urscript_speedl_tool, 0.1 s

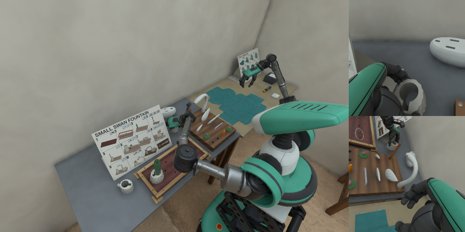R 532 615 1018, 1 100 0, -100 1 -5, 31, tips 15 23 125, 23 69 125, 6 70 125, -10 40 66, -21 39 60. L 32 850 835, 6 94 34, 98 0 -18, 58, tips 15 -10 124, 24 -85 126, 6 -83 125, -9 -40 60, -21 -40 54. Base. Camera 889, 3 67 74, 100 -4 0

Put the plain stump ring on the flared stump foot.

speedl(in_tool([0.000, 0.000, 0.000, 0.00, 0.00, 0.00]), a=5) # right
rq_move(172) # right
set_thumb([0.000, 0.000, 0.000]) # right
set_index([0.000, 0.000, 0.000]) # right
set_middle([0.000, 0.000, 0.000]) # right
set_ring([0.000, 0.000, 0.000]) # right
set_little([0.000, 0.000, 0.000]) # right
speedl(in_tool([-0.135, 0.139, -0.139, -0.21, 0.01, 0.65]), a=5) # left
rq_move(138) # left
set_thumb([0.000, 0.000, 0.000]) # left
set_index([0.000, 0.000, 0.000]) # left
set_middle([0.000, 0.000, 0.000]) # left
set_ring([-0.010, 0.000, -0.014]) # left
set_little([0.000, 0.000, 0.000]) # left
set_base([0.000, 0.000, 0.00])
